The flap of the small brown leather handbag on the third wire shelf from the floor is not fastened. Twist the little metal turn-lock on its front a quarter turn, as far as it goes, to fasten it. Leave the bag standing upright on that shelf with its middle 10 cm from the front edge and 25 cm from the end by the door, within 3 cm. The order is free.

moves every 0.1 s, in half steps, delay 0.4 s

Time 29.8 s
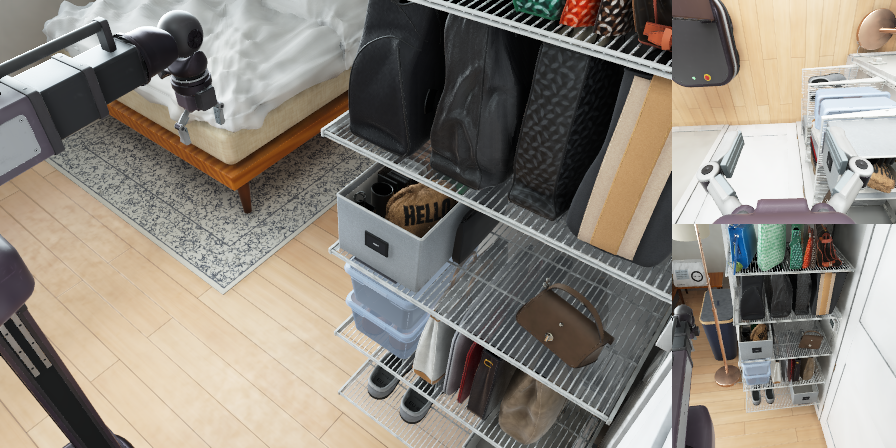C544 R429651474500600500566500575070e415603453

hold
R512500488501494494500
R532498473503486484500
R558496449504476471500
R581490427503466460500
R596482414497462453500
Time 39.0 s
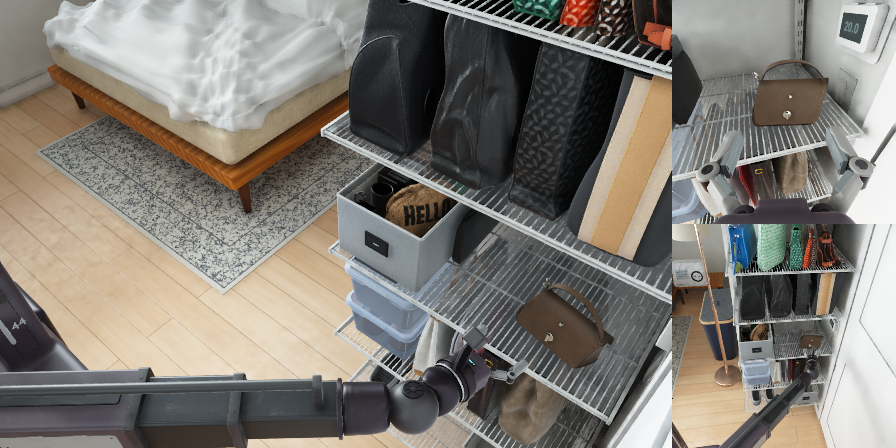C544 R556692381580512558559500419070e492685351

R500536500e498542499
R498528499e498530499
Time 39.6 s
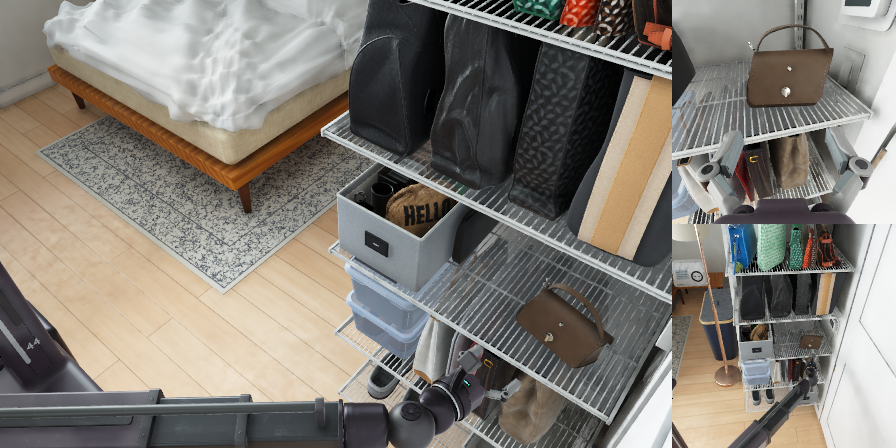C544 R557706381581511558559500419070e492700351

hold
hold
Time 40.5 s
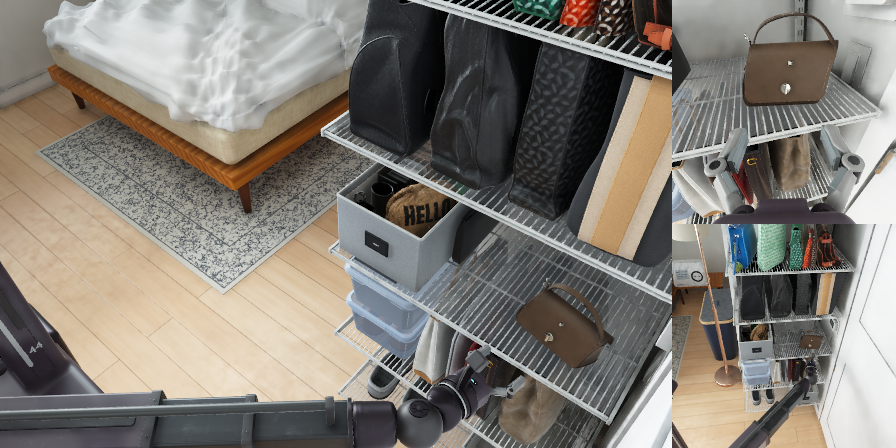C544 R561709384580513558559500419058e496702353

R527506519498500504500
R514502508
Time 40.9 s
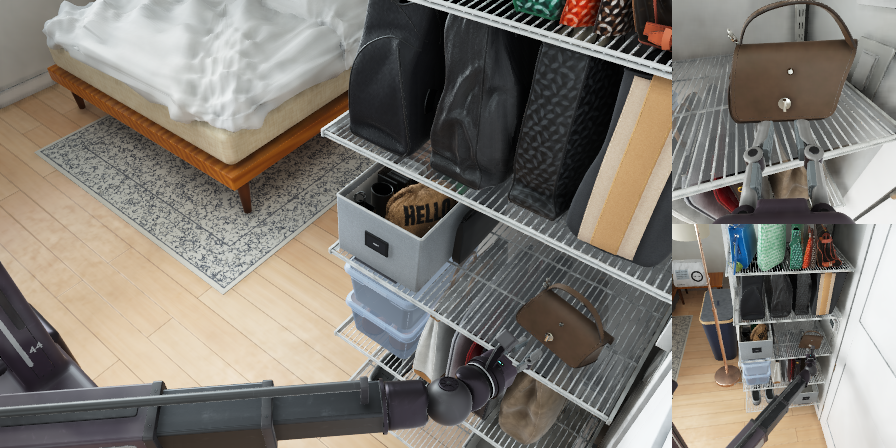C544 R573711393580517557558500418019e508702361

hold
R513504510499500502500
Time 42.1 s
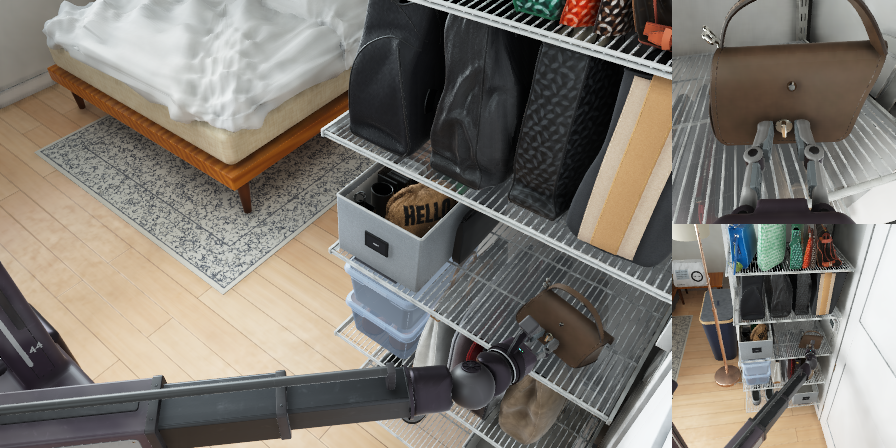C544 R582713399579522557558500419019e518702367

hold
hold
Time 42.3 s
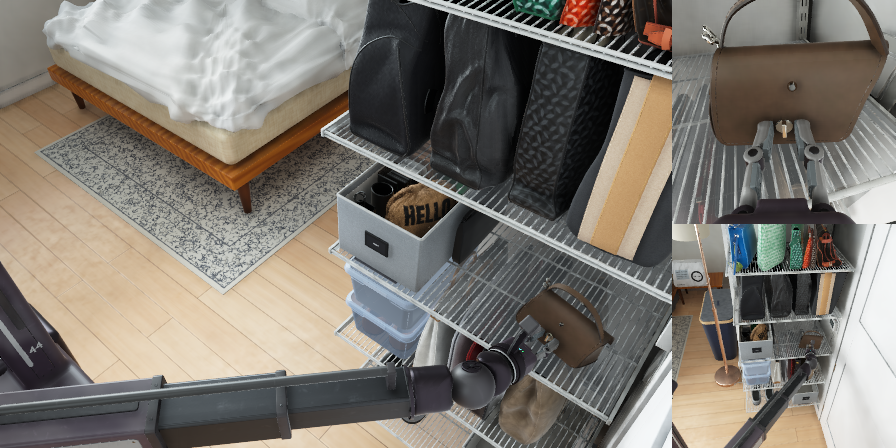C544 R582713399579522557558500419018e518702367

hold
R500500500504500502500
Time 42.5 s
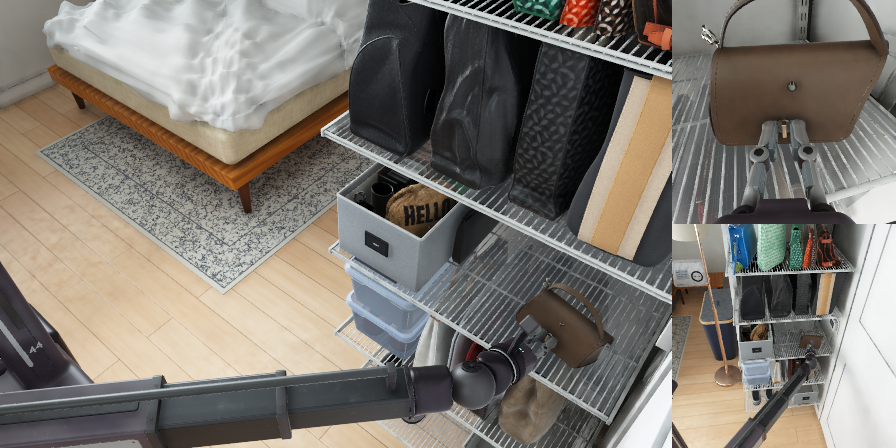C544 R582713399579522557558500419005e518702367

R500500500517504512500
R500500500533510524500
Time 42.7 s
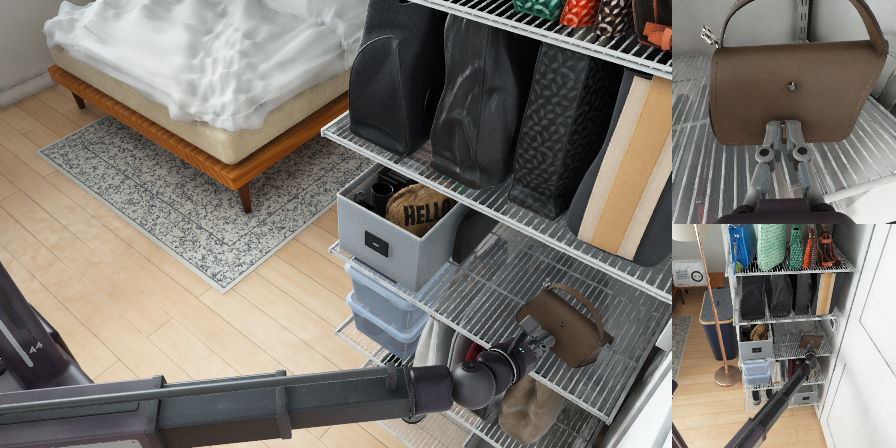C544 R582713399579522557558500419003e518702367

R500500500552516537500
R500500500566518548500
R500500500574520551500
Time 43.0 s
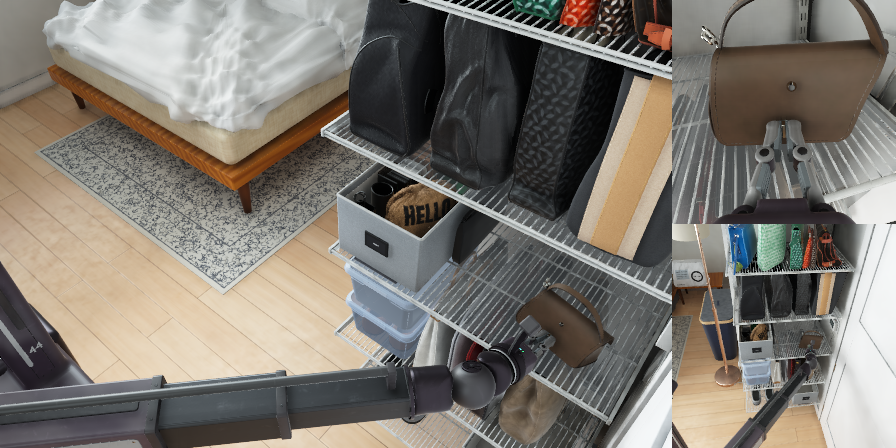C544 R582713399579522557558504419003e519702367

R500500500575522554500
R500500500575520554500
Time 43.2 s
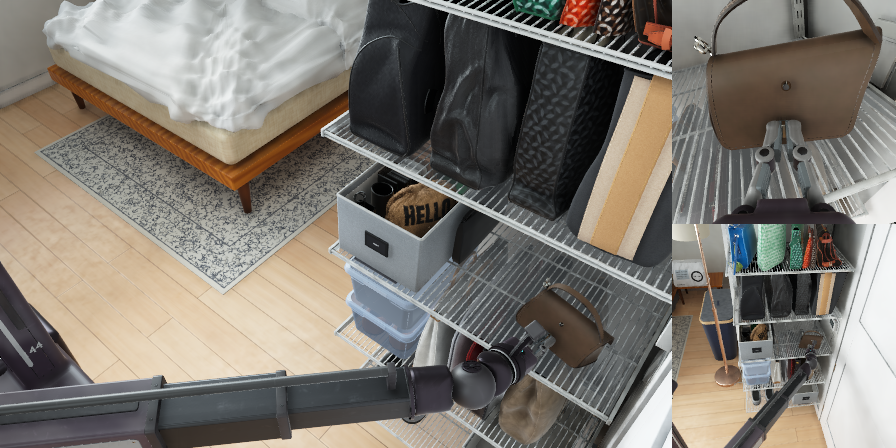C544 R582713399579522557555516418003e518702367

R500500500574520551500
R500500500565518545500
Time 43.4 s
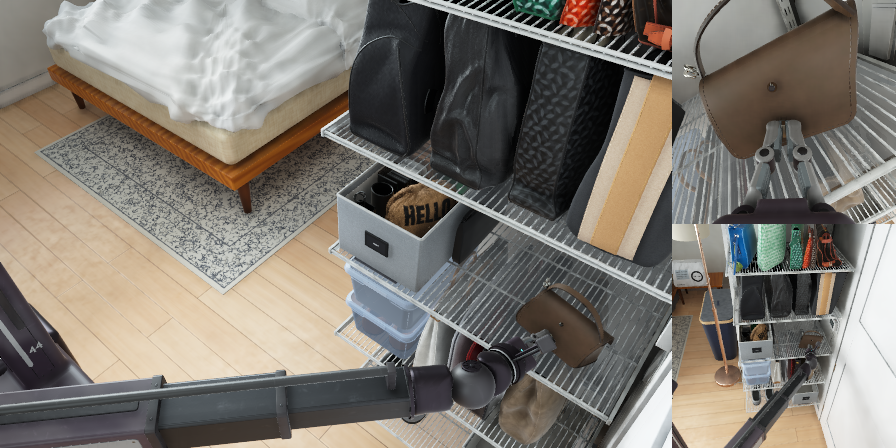C544 R582713399579522557544545422003e519702367

R500500500555516538500
R500500500540512529500
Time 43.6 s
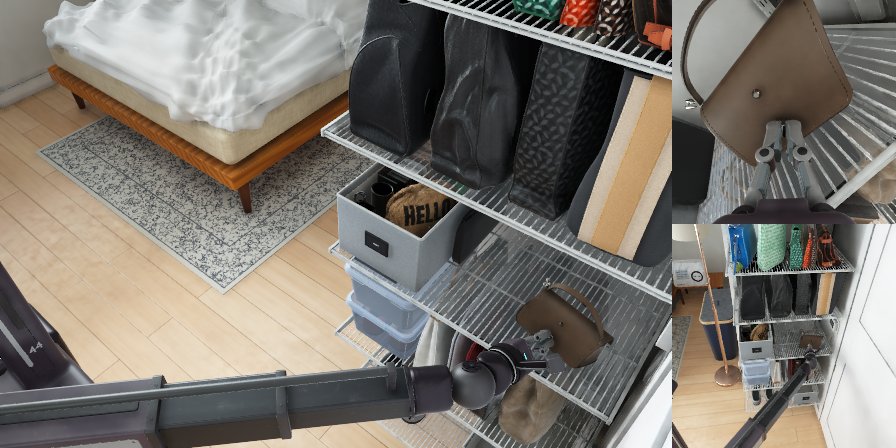C544 R582713399579522557520578441003e518702367

R500500500527508519500
R500500500516504509500
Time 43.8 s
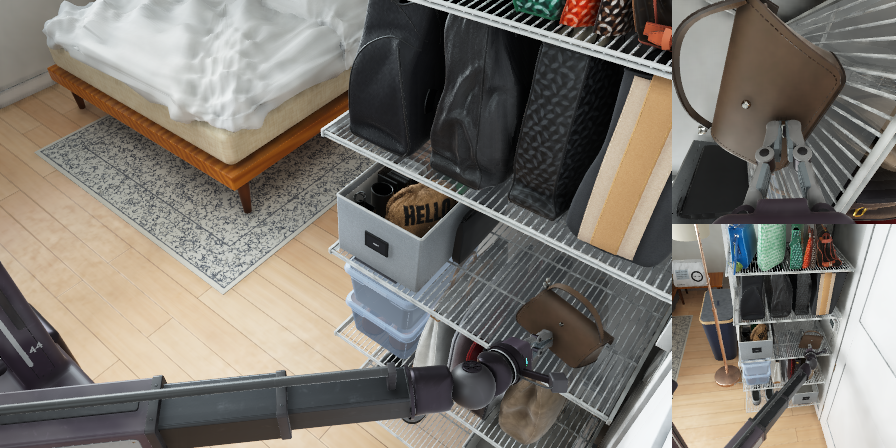C544 R582713399579522557505591458003e518702367

R500500500505500502513
hold
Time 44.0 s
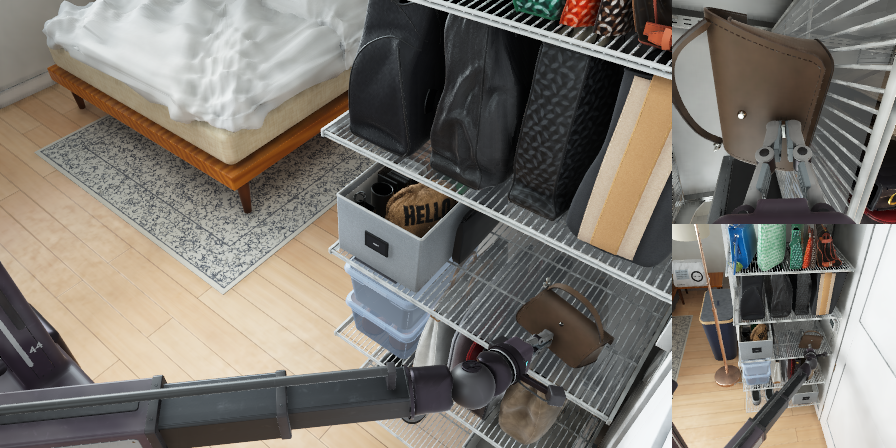C544 R582713399579522557489597478003e518702367

hold
hold
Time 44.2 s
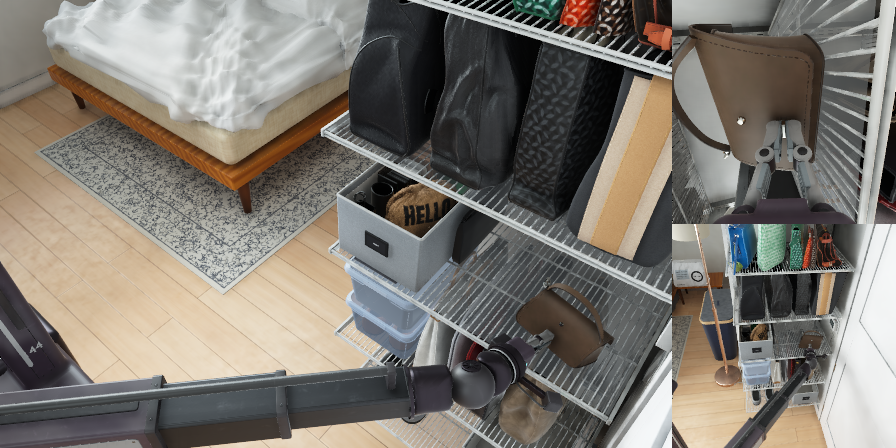C544 R582713399579522557481598489003e518702367

hold
R494498495
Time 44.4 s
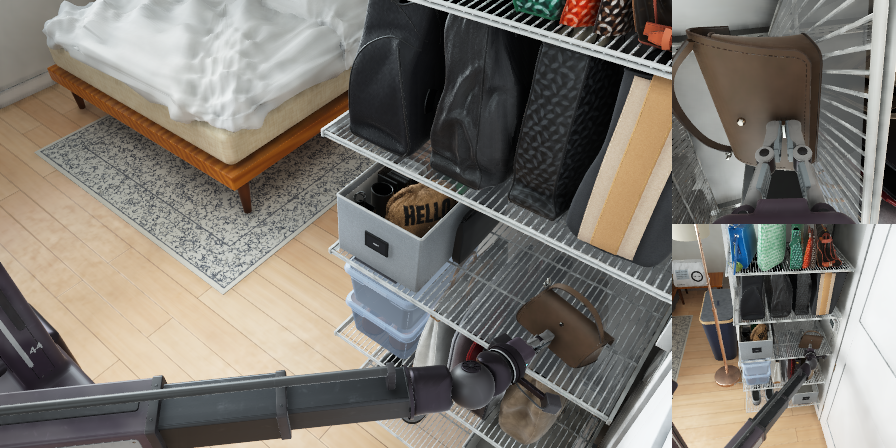C544 R582713399579521557480598491005e518703367

R486496492499500497500
R482492487496500494500
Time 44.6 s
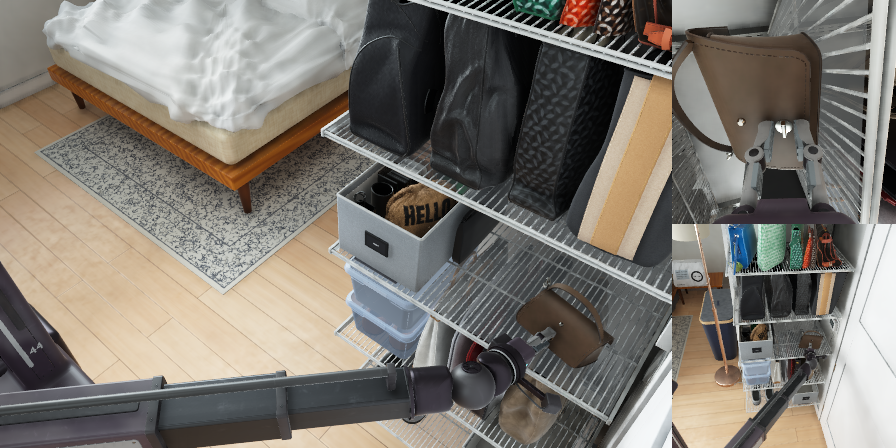C544 R582713399579521557480598491019e518703367

R481488485496498489500
R488478483502498486500
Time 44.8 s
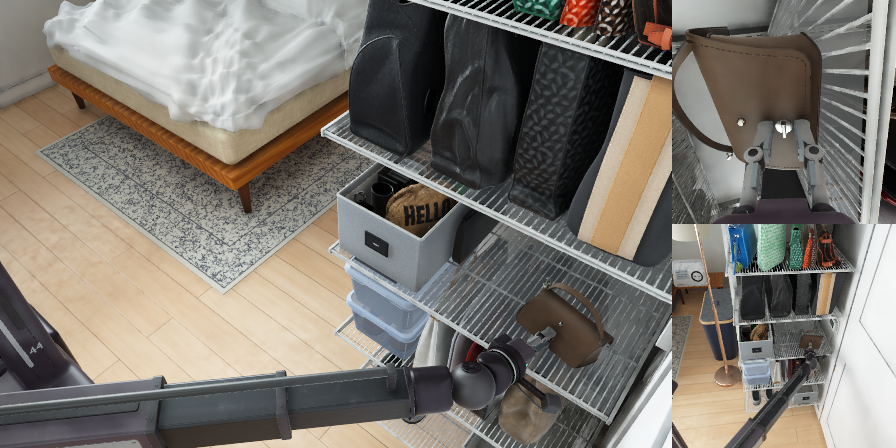C544 R582713399579521557480598491019e518703367

R498472484509500484500
R509466489512500483500
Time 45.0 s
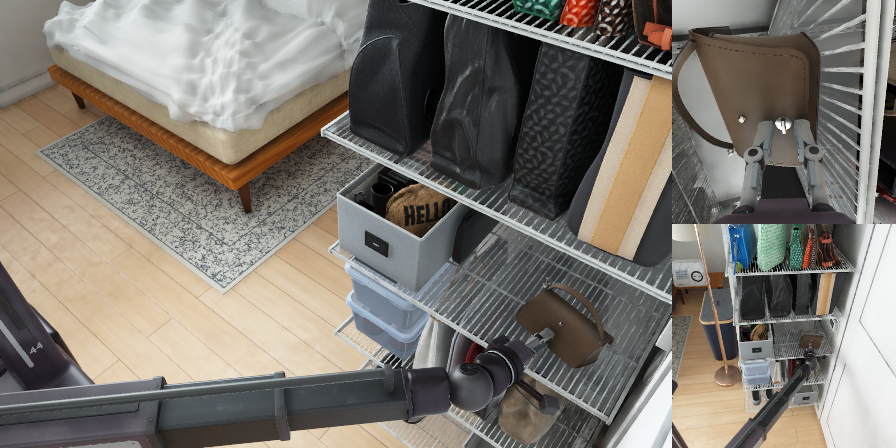C544 R580713397579520557481598491019e516703366

R516460494514500480500
R517464497513500482500
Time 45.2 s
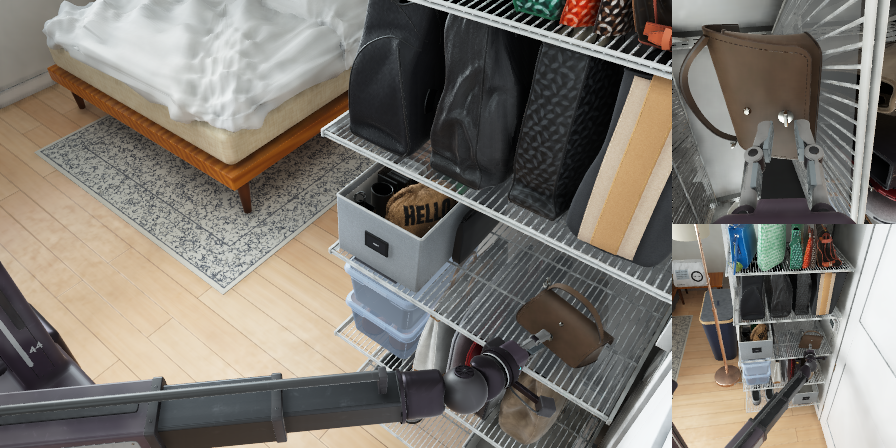C544 R578712396580519557484598490019e515702365

R515470500511500485500
R510482502
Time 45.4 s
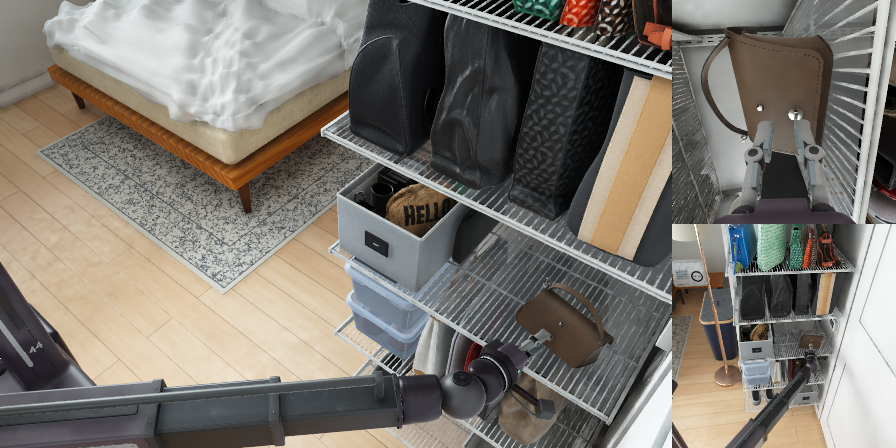C544 R578709394581513558490599493019e514702363

hold
hold
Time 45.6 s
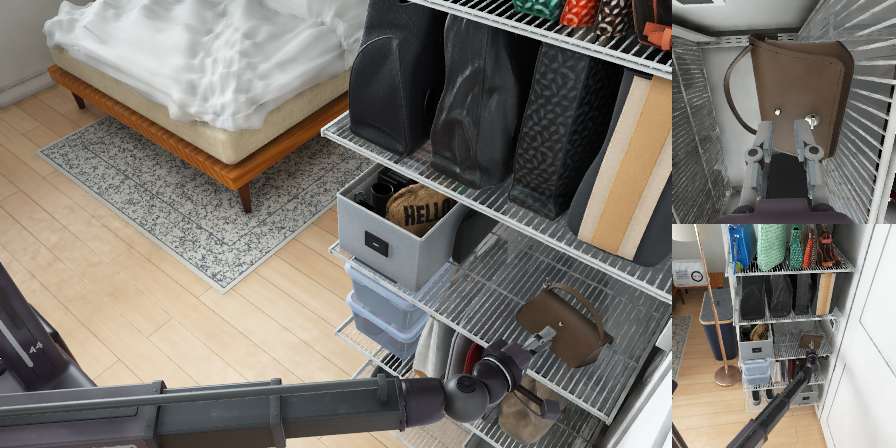C544 R580703393581502558499600499019e516702362

hold
R500496500
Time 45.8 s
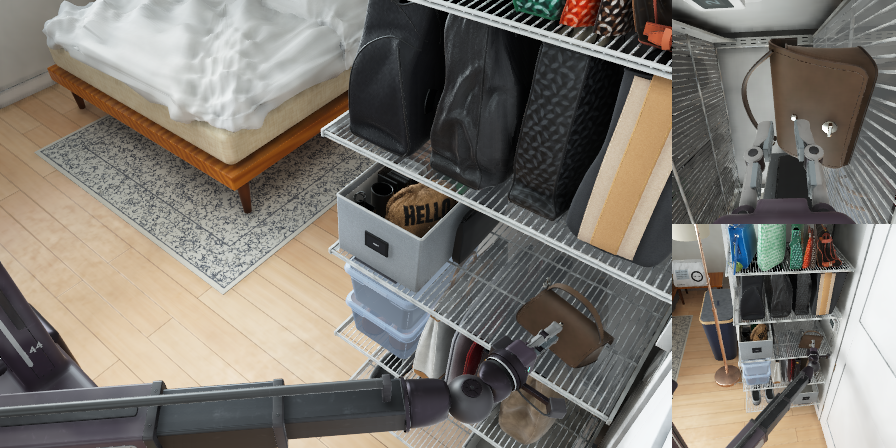C544 R581701393581497558502600501019e517702362

R500482500e500484500
R500466500e500468500
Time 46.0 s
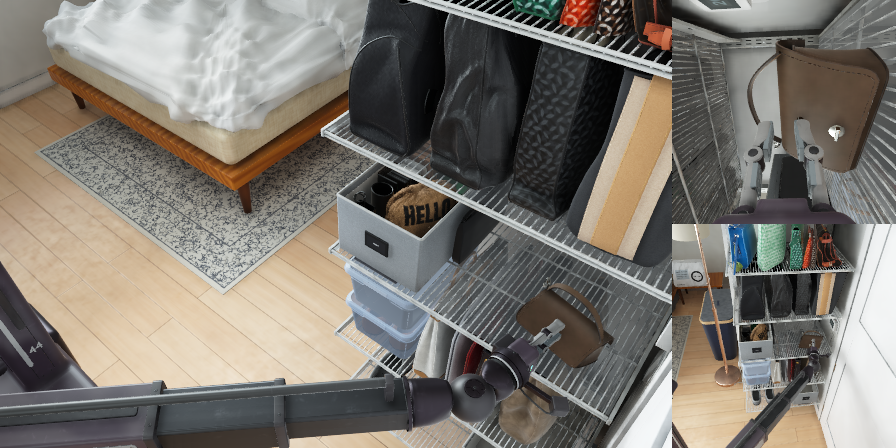C544 R582701394581496558503600502019e517702362

R500458500e500460500
R500458500e500460500
R500468500e500470500
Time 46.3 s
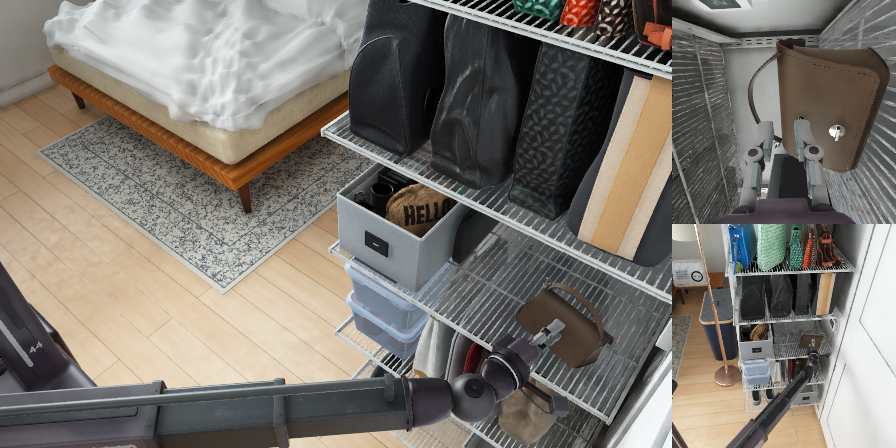C544 R582700394581496558503600502019e517702362

hold
hold
